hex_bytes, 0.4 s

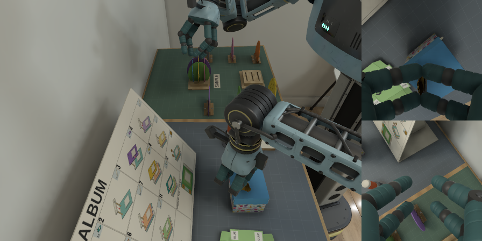R 10 340 614, -35 82 -46, -80 0 60, 21, tips 19 -19 131, 19 19 131, -19 19 131, -19 -19 131. L 94 493 287, 0 100 0, 67 0 74, 0, tips 19 7 109, 19 -6 109, -19 -8 109, -19 5 109. Base. Camera 600, -6 71 70, 100 8 0

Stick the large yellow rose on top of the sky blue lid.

800800800800800800CE280080080080080080080080080080080080080987081E800800800FFF800800800800800800800800800800800800800800800
